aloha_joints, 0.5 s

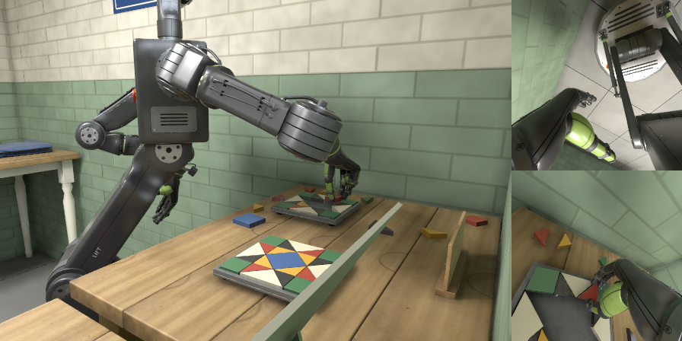R joints 59 52 -78 119 39 -63 52, 450 -144 860, 0 0 -100, 93 37 0, 26, tips 15 25 125, 24 67 125, 6 65 126, -10 41 61, -21 40 55. L joints -60 3 -2 141 0 -108 26, -63 193 755, -86 -22 -46, -39 -32 87, 96, tips 15 12 123, 21 -106 124, 4 -106 125, -13 -107 122, -28 -104 102. Torso joints 421. Base. Camera -24 -1025 1135, 25 94 -21, 97 -26 0
[-1.053, 0.049, -0.039, 2.465, 0.000, -1.884, 0.454, 1.00, 0.015, 0.012, 0.123, 0.021, -0.106, 0.124, 0.004, -0.106, 0.125, -0.013, -0.107, 0.122, -0.028, -0.104, 0.102, 1.030, 0.902, -1.367, 2.085, 0.675, -1.096, 0.903, 0.27, 0.015, 0.025, 0.125, 0.024, 0.067, 0.125, 0.006, 0.065, 0.126, -0.010, 0.041, 0.061, -0.021, 0.040, 0.055, 0.421, 0.000, 0.000, 0.000]

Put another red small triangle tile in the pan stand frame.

[-1.053, 0.049, -0.039, 2.465, 0.000, -1.884, 0.454, 1.00, 0.015, 0.012, 0.123, 0.021, -0.106, 0.124, 0.004, -0.106, 0.125, -0.013, -0.107, 0.122, -0.028, -0.104, 0.102, 1.028, 0.907, -1.365, 2.090, 0.673, -1.096, 0.904, 0.38, 0.015, 0.022, 0.125, 0.024, 0.072, 0.126, 0.006, 0.073, 0.125, -0.010, 0.041, 0.064, -0.021, 0.039, 0.059, 0.421, 0.000, 0.000, 0.000]
